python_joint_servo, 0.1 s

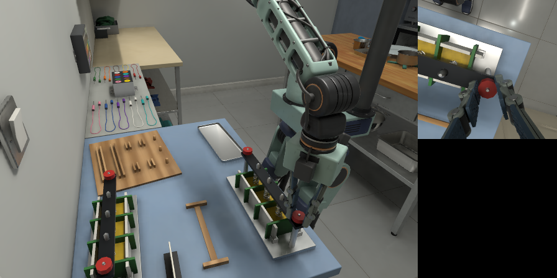R joints -14 48 61 104 -48 60 -119, 294 404 123, -1 -1 -100, -55 84 -1, 26. Torso joints 439. Base. Camera 615 761 586, -25 -81 -53, -96 30 1
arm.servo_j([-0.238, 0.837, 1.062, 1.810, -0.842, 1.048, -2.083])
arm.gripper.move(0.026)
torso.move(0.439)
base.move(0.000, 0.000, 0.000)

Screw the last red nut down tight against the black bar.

arm.servo_j([-0.277, 0.781, 0.980, 1.814, -0.763, 0.987, -1.695])
arm.gripper.move(0.000)
